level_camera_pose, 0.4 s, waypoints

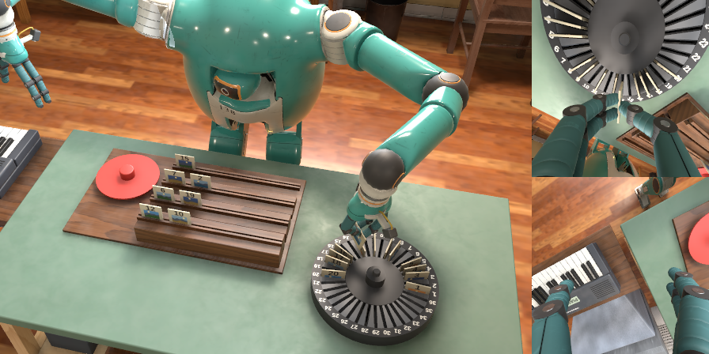R -588 846 1142, 0 100 0, 80 0 -60, 126, tips 0 -75 146, 12 74 147, -12 74 147. L 199 927 766, -3 97 23, -92 6 -39, 0, tips 0 5 144, 12 -8 146, -12 -8 146. Base. Camera 1039, 0 71 70, 100 0 0
R353712535500600500580500440126t500500500i500500500m500500500 L550732441497597523408506461000t500500500i500500500m500500500 B500500500

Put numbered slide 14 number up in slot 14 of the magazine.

L550739441496598522408505460000t500471479i500525486m500525486
